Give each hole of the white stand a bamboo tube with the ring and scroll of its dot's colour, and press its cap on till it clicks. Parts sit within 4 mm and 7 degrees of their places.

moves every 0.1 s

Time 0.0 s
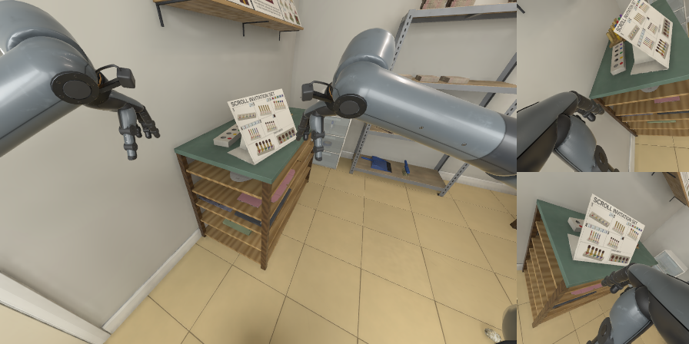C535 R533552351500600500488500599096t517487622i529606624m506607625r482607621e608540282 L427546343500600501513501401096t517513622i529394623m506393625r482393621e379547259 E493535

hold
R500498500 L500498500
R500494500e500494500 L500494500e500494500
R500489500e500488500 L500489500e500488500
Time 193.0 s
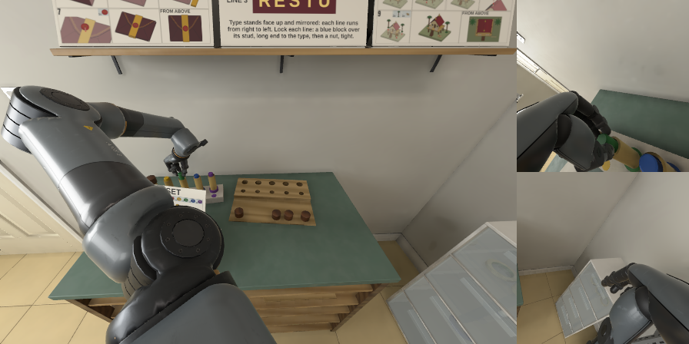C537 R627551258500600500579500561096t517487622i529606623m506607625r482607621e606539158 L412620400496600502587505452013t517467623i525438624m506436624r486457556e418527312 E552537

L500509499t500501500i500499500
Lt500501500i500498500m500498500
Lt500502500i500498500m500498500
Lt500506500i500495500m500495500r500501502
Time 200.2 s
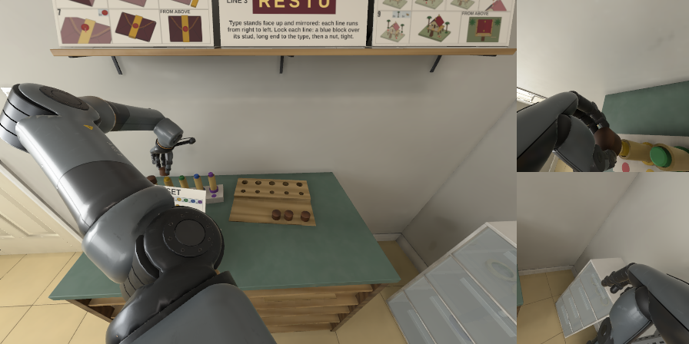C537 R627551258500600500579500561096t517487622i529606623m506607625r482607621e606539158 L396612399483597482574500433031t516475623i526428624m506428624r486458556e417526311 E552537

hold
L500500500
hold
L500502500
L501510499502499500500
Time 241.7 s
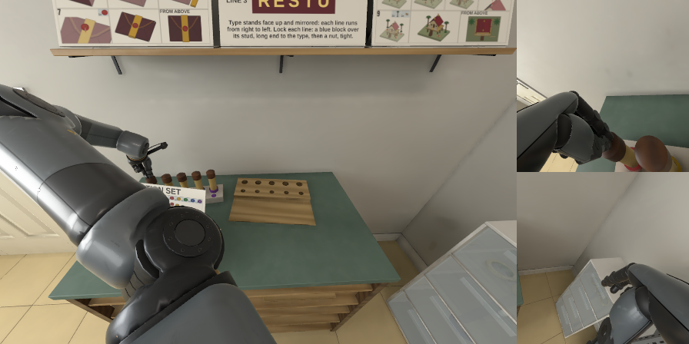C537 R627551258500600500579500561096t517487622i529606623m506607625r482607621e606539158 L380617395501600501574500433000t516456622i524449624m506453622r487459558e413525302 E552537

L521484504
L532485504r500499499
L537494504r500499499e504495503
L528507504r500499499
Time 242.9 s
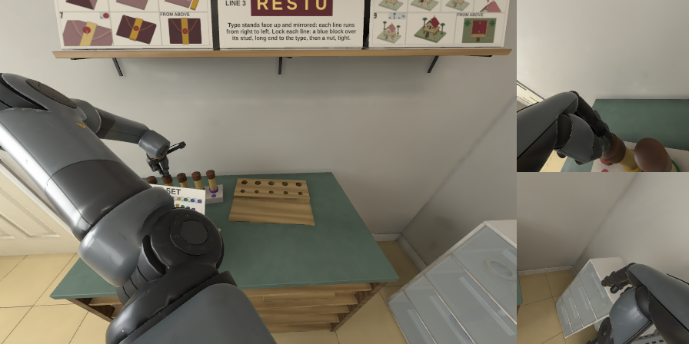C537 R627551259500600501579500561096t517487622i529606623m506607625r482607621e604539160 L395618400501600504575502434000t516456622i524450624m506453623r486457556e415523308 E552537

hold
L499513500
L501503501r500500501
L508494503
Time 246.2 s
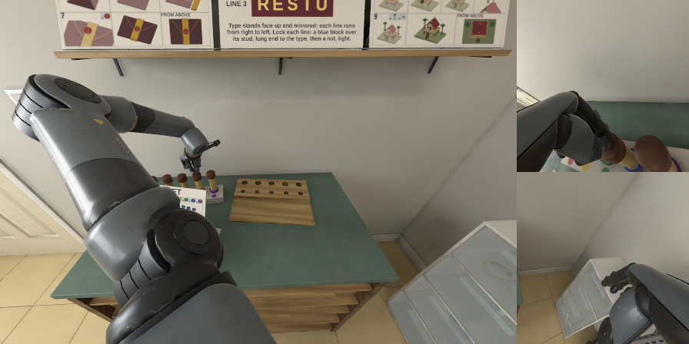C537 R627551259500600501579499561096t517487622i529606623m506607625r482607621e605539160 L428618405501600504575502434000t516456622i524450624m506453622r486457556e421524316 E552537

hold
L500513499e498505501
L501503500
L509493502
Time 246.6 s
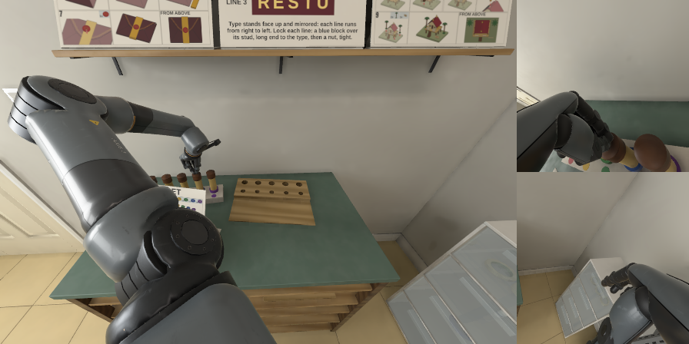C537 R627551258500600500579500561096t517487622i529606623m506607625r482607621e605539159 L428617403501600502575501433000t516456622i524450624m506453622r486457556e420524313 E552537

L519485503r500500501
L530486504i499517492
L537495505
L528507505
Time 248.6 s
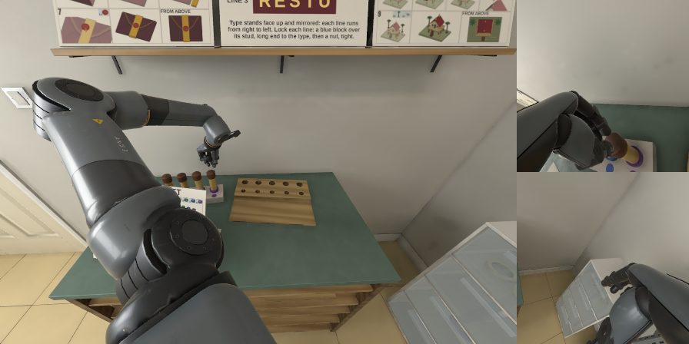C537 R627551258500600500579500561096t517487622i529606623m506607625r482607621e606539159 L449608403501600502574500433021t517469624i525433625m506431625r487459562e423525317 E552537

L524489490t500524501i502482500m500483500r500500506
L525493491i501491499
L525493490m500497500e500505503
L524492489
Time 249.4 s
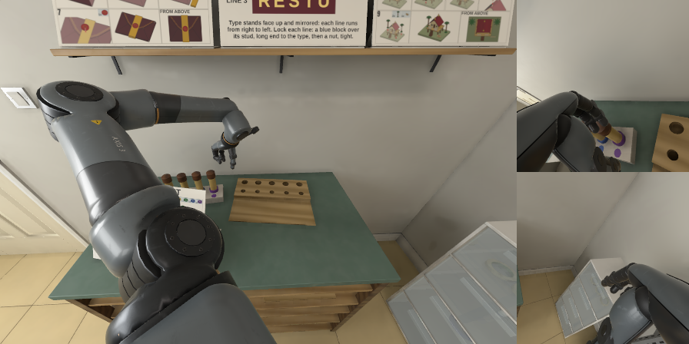C537 R627551258500600500579500561096t517487622i529606623m506607625r482607621e605539159 L466602396501600501575500433050t517486624i527420624m506420625r487459567e423526318 E552537

hold
hold
L500499500
hold
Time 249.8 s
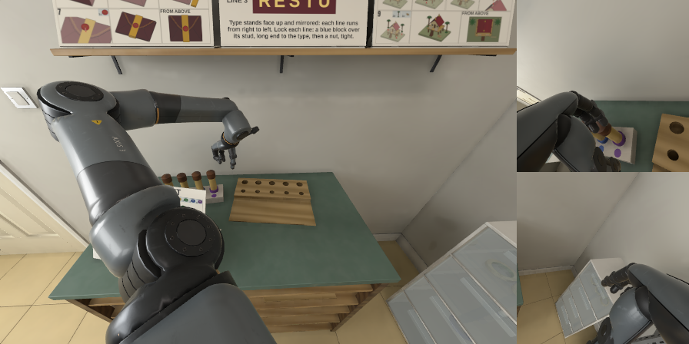C537 R627551258500600500579500561096t517487622i529606623m506607625r482607621e606539159 L466602396501600501575500433050t517486624i527420624m506420625r487459567e424526318 E552537

hold
hold
hold
hold
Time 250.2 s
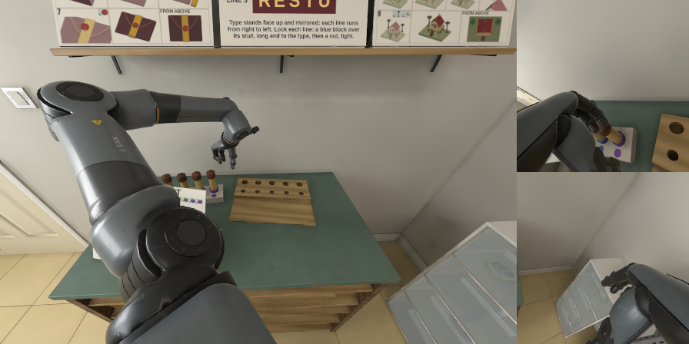C537 R627551258500600500579500561096t517487622i529606623m506607625r482607621e606539158 L466602396501600501574500433050t517486624i527420624m506420625r487459567e424526318 E552537

hold
hold
hold
hold
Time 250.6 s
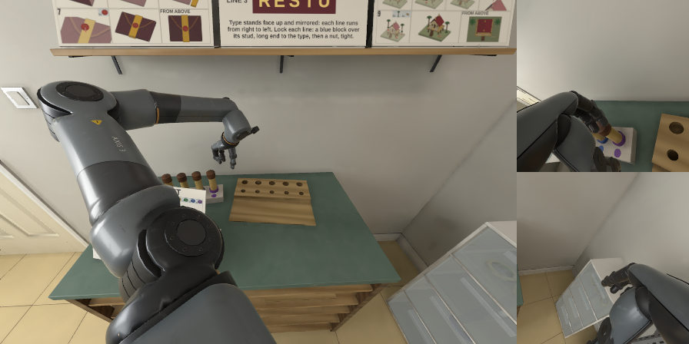C537 R627551258500600500579500561096t517487622i529606623m506607625r482607621e606539158 L466602396501600501574500433050t517486624i527420624m506420625r487459567e424526318 E552537

done
